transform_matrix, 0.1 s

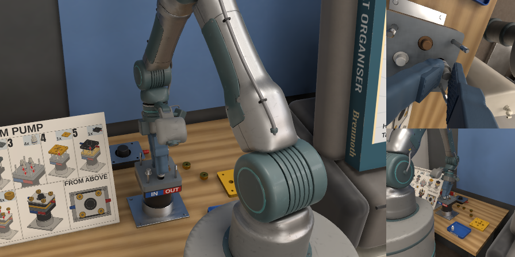R 430 122 171, -36 -3 -93, -93 -6 36, 11. Base. Camera -619 366 1086, 77 -24 -59, -26 -96 5
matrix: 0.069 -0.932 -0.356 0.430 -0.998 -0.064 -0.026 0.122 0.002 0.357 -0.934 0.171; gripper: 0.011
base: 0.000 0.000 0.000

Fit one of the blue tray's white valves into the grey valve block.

matrix: 0.069 -0.936 -0.345 0.430 -0.998 -0.064 -0.028 0.122 0.004 0.346 -0.938 0.170; gripper: 0.009
